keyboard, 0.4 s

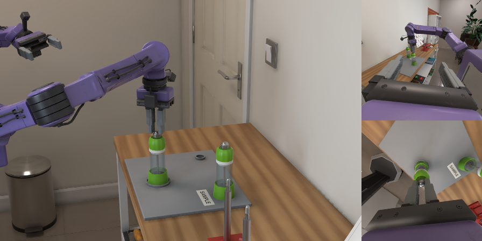R -77 568 1432, 0 100 0, 95 0 -31, 19. L -455 409 1748, 62 7 -78, -77 21 -60, 94. Camera 1630, 0 35 93, 100 1 0

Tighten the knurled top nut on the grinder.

R> f7
